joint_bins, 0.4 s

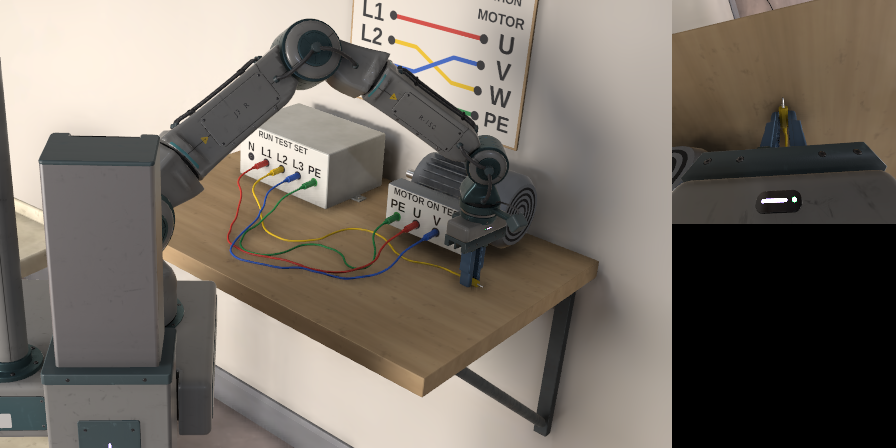R joints 50 54 -36 81 35 56 46, 244 -573 12, 0 0 -100, -62 78 0, 11. Torso joints 509. Base. Camera -1280 -162 863, 89 -10 -44, -8 -100 5

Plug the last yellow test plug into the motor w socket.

126 123 126 133 126 128 127 0 128 128 128 128
